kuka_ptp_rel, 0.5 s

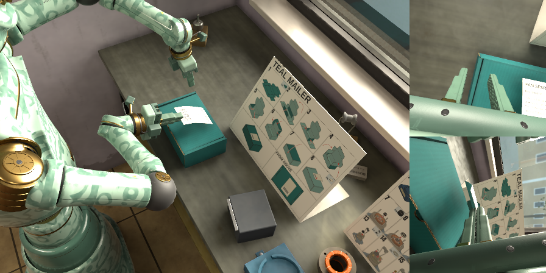R joints 67 17 -104 112 24 -121 54, 488 -21 152, 97 1 -25, 25 -1 97, 0. L joints 102 18 -114 71 119 -79 76, 586 121 151, 15 1 -99, 2 -100 -1, 36. Torso joints 387. Base. Camera 215 -784 1116, 26 55 -80, 90 -43 0

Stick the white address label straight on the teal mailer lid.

R: PTP_REL {A1 -0.50, A2 -0.50, A3 -0.27, A4 -1.02, A5 -0.69, A6 0.49, A7 0.08}
R: GRIP(0.0)
L: PTP_REL {A1 -0.04, A2 -0.16, A3 0.04, A4 -0.17, A5 0.05, A6 -0.05, A7 0.01}
